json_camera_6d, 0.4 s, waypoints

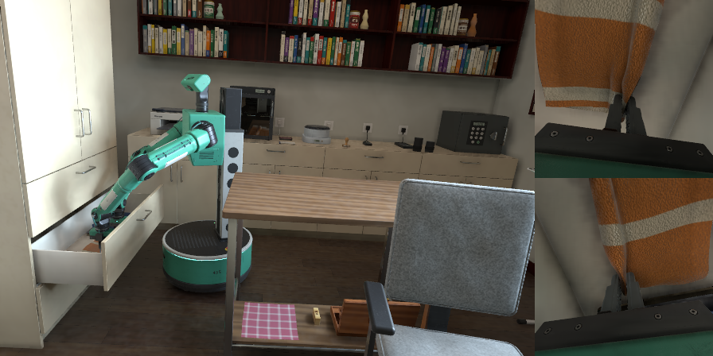R -829 331 1955, -7 96 26, -100 -7 0, 9. L -835 374 1784, -7 96 26, 100 7 1, 7. Base. Camera 909, 6 -96 -26
{"right": {"position": [-0.829, 0.331, 1.955], "rotation": [-0.021, 0.259, -0.966, -0.998, -0.069, 0.003], "gripper": 0.009}, "left": {"position": [-0.835, 0.374, 1.784], "rotation": [0.009, -0.262, 0.965, 0.997, 0.073, 0.011], "gripper": 0.007}, "base": [0.000, 0.000, 0.000]}

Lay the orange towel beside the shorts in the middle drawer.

{"right": {"position": [-0.827, 0.331, 1.956], "rotation": [-0.022, 0.263, -0.964, -0.998, -0.056, 0.007], "gripper": 0.024}, "left": {"position": [-0.832, 0.375, 1.783], "rotation": [0.009, -0.264, 0.965, 0.998, 0.064, 0.008], "gripper": 0.026}, "base": [0.000, 0.000, 0.000]}
